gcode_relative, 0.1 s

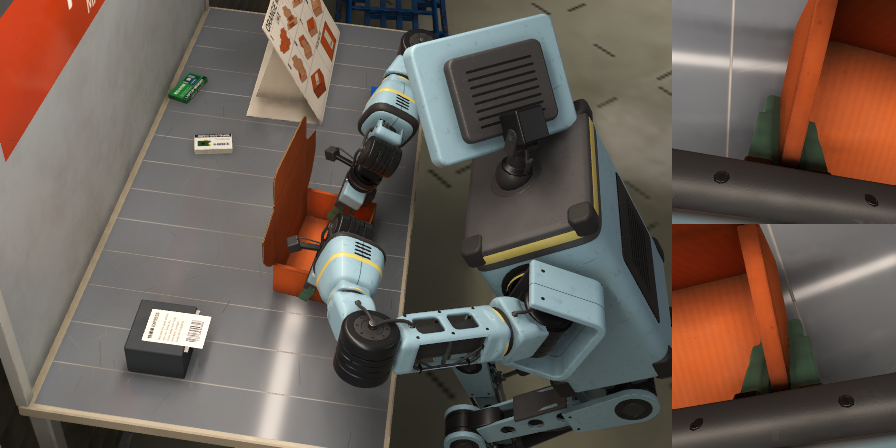R 500 -122 825, 42 -4 -91, -9 -100 0, 9. L 518 113 819, 37 -4 -93, -10 -100 1, 9. Base. Camera 337 1303 2213, 8 -71 -70, -98 -17 6

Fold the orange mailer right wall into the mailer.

T1 G91 G1 X0.1 Y0.0 Z0.4 A0.0 B0.0 C0.0 S7.1
T2 G91 G1 X0.0 Y0.0 Z0.0 A0.0 B0.0 C0.0 S6.4
